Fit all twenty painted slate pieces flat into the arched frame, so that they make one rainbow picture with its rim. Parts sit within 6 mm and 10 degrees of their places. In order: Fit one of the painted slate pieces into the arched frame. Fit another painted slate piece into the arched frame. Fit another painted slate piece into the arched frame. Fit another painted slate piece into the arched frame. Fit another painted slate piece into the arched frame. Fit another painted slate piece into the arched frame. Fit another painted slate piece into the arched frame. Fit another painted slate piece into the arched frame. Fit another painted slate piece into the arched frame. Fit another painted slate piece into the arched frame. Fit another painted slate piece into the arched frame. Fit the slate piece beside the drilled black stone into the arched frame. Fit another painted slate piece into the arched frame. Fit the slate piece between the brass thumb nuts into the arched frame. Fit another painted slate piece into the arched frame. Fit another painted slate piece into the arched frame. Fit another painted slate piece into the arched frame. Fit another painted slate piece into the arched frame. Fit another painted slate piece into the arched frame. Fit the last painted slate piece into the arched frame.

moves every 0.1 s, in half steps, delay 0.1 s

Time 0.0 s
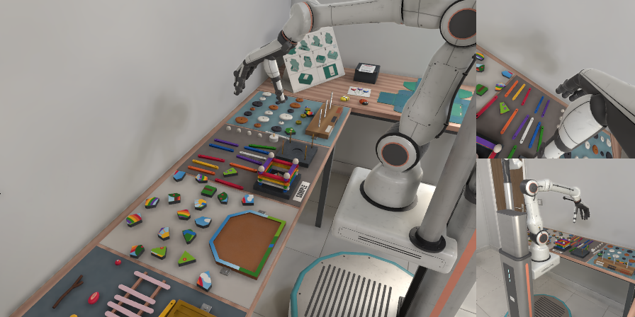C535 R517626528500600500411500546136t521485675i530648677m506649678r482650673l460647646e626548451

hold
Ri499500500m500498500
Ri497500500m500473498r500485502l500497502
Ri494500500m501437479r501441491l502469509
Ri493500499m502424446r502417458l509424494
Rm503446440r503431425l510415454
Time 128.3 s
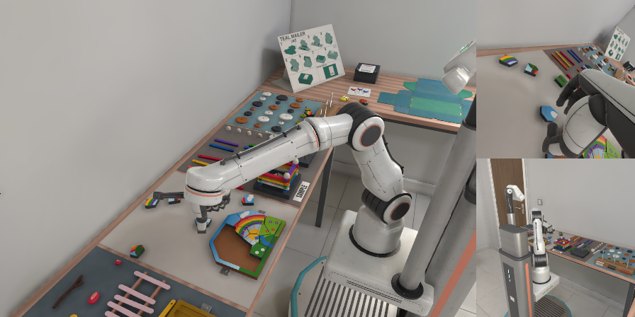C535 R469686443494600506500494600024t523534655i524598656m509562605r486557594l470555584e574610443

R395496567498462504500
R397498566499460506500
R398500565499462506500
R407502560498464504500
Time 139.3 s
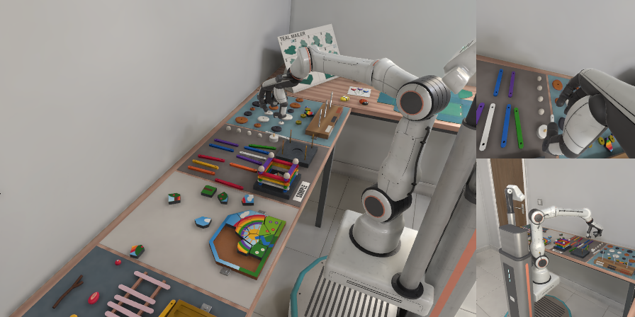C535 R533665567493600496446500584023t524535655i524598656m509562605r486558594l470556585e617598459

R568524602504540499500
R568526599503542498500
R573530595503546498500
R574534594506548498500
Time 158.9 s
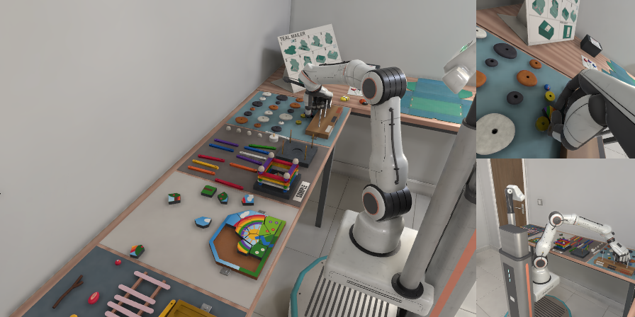C535 R583694619496600508555496584000t525560652i525587656m509562604r486557593l470556584e605604490

Ri501491496m500500495r500500496l501501496
Rt501504499i501493497m500500495r500500496l501501496
Rt500503500m500500496r500501496
Ri501493497m500500496r500501496l500501497
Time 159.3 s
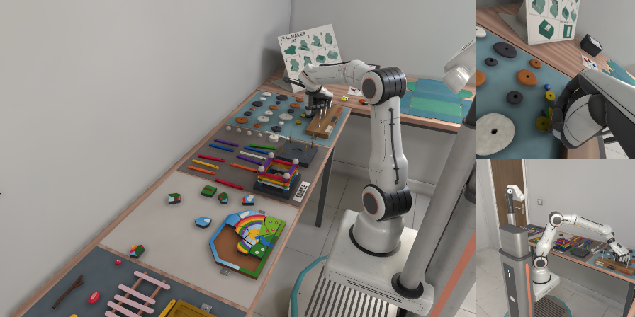C535 R583695620496600507555496584000t526565650i526582655m509561597r486557587l470557578e605604491

Rt500503500m500500496r500501496l500501497
Rm500500496r500501496l500501497
Rm500501496r500501496l500501497
R500498497i501492497
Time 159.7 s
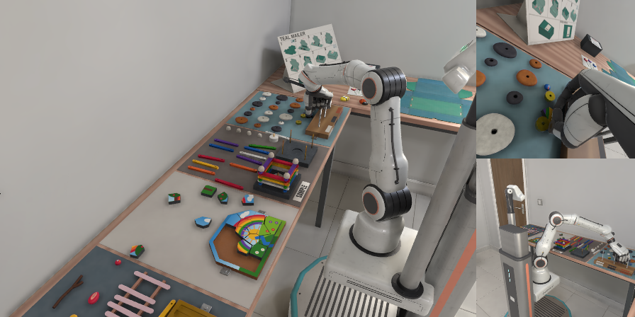C535 R583695620496600507555496584000t525565650i526582655m509561592r486558582l470558574e605604491

Rt500503499m500502498r499502498l500501498
R499500498m500502498
R499500498t501504499r499502499
R500498497
hold
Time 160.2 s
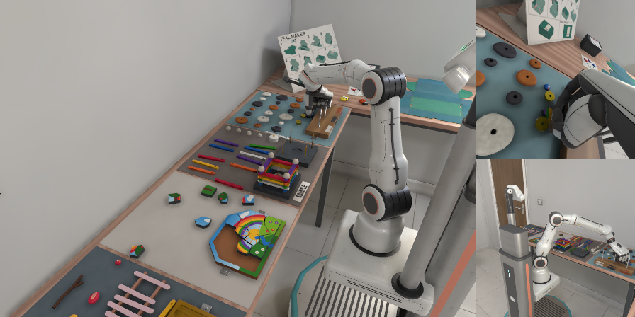C535 R583694620496600507555496584000t525565651i526581655m509564589r486560580l469559572e605604491

Rt501505498i502492496
hold
Rt500504498i501493496r500501500l500500501
Rt500498500i501497498m500499503r501500502l500499502
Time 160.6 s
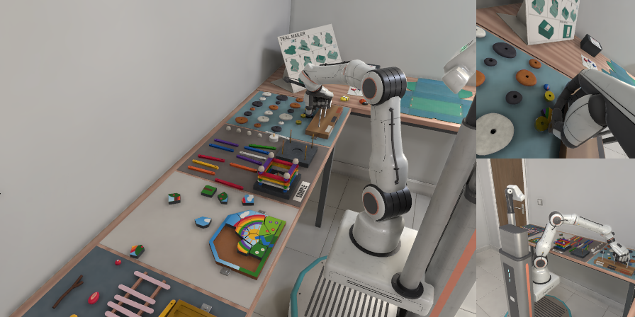C535 R583694619496600507555496584000t526565651i526581655m509564589r485561580l469559572e605604490

Rt499484503i499507500m500498509r501498506l501497504
Rt499475504i498516501m500499510r501496512l500497506
Rt499474504i498516501m500498511l501498509
Rt499478504m500500508r500499506l501499507
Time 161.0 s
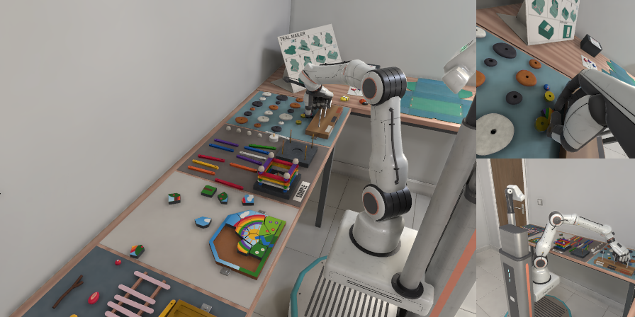C535 R583694619496600507554496584001t525553652i525589656m509562597r487558586l469557576e605604490

Rt499483503m500500506r499500503l501499505
Rt499486502l501500502
Ri499500501
R499504498i500499501
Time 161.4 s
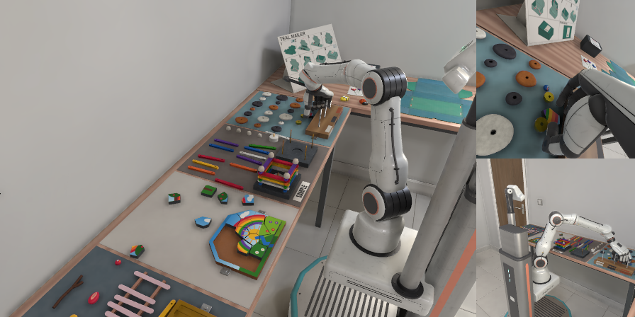C535 R583693620496600507554496584025t523534654i524598656m509562606r486557593l470555584e605603490

R498502497t500496502i500499500
R496496495t500498502
R498488497t500499502
R499488498t500500501
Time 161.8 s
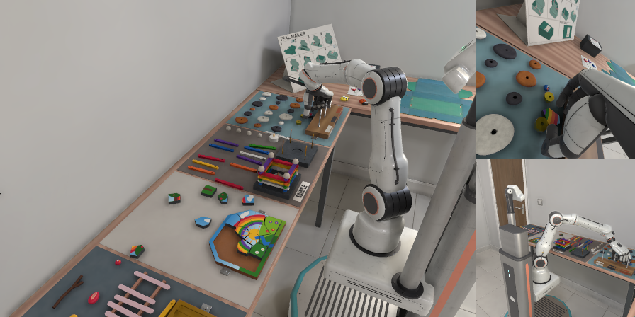C535 R583693619496600507554496584027t523531654i524597656m509562606r486557594l470556584e605603490

Rt501504500
Rt501505499
Rt500505499
hold
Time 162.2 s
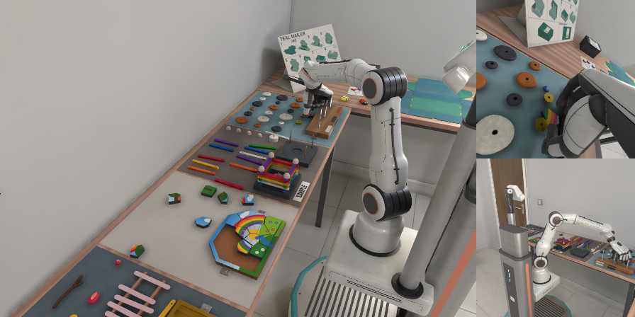C535 R583692619496600507555496584025t524533655i524597656m509562606r486557594l470556584e605603490

R502496499
R502492499t500498500i499502500
R499492498500494500500
R496496498500486500500
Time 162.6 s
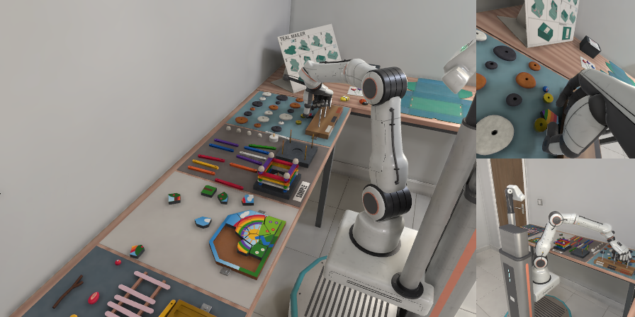C535 R583691619496600507555496584023t523535655i524598656m509562606r486557594l470556584e605603490

R496498498500474500500i500501500
R493498498501464502500
R493498498501462502500
R493498498501468502500
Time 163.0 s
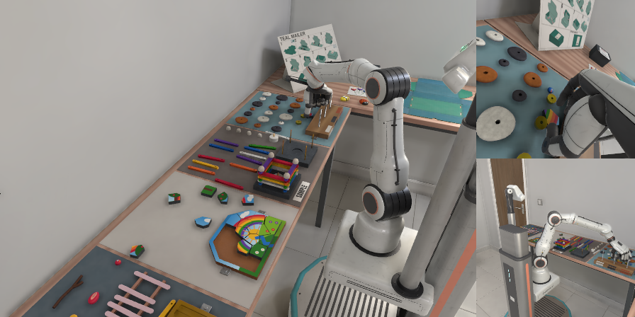C535 R581691619496600506538496592026t524533655i523600656m509562606r486557594l470556584e607602487

R494498499501476502500
R498498497500486500500
hold
hold
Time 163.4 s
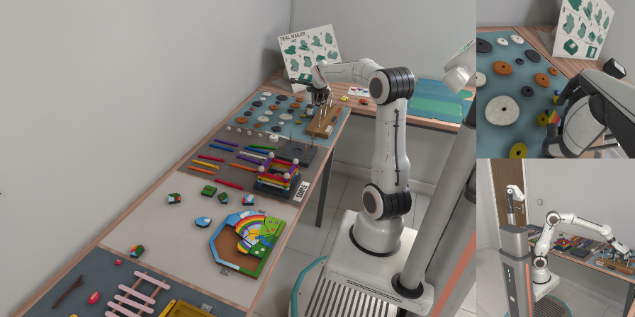C535 R580691619495600505520496598026t524533655i524600656m509562606r486557594l470556584e608602486

R500498500501500502500
hold
hold
R502508499
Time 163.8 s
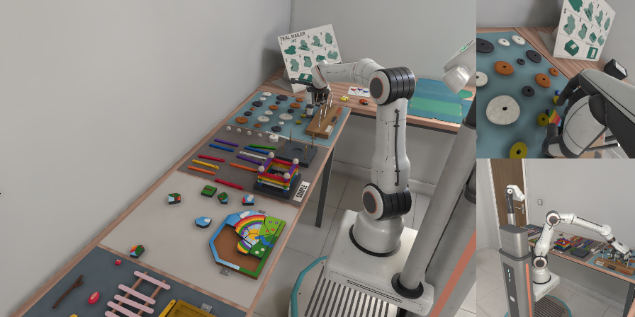C535 R580691619494600506520496598026t524533655i524600656m509562606r486557594l470556584e609602486

R503516498500498500500
R503516498
R502510499t500505500i500497500
Rt501507500i501495500
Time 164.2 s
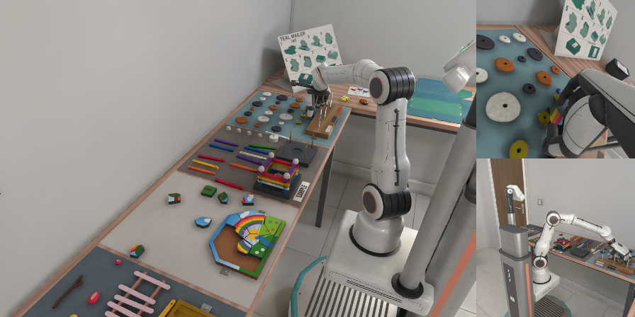C535 R580694619494600505519496598026t524533655i524600656m509562606r486557594l470556584e609602486

R500506497
Rt500499500i500495501
Ri500495501
Ri500499500
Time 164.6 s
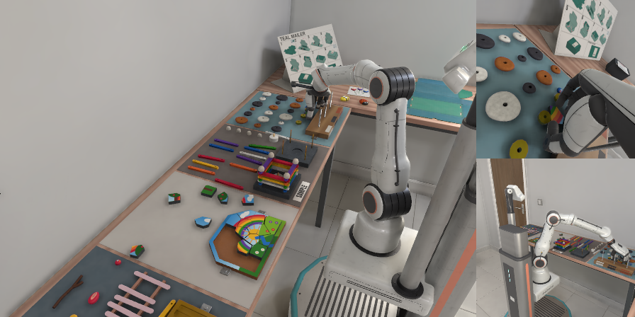C535 R581694619494600506519495598018t523538655i524594656m509562606r486557594l470556584e609602486

Rt501503499i501498498m500500498r500500499l500500499
Rm500500496r500501497l500500497
Rt501505499i501496499m500499495r500500496
Rm500500496r500501496l500501497
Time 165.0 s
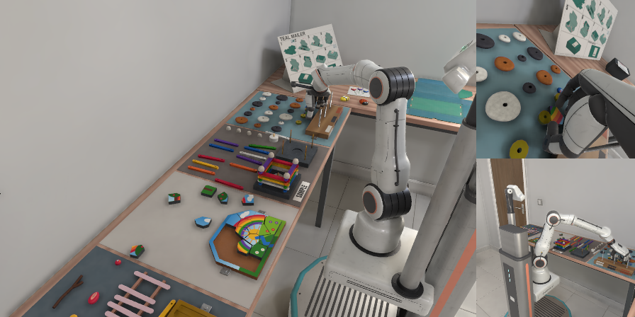C535 R581694619494600506519496598019t524537654i525593656m509562603r486557592l470556582e608602486

R499500498m500500497
Rr500501498l501501498
hold
hold
R499492498
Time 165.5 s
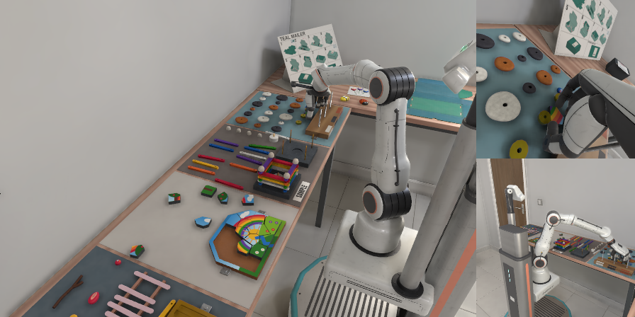C535 R581694619494600506519496598018t524537655i525593656m509562599r486558588l470557579e609602486

R498482497
R491472489500496500500
R483468475500488500500t501505498i501494498m500500498r500500498l500500499
R470468455498480501500
